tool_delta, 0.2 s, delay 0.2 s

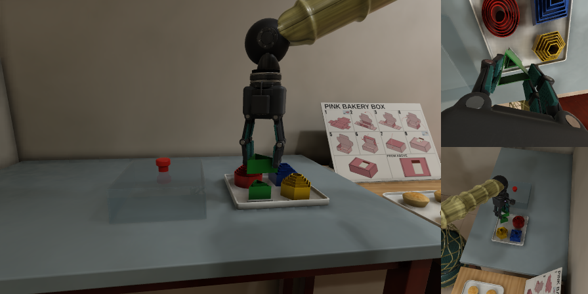R 93 126 490, 1 100 -1, 93 -1 -38, 50. Camera 233, 0 21 98, 100 -1 0

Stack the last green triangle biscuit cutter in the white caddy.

R500499503501501501499
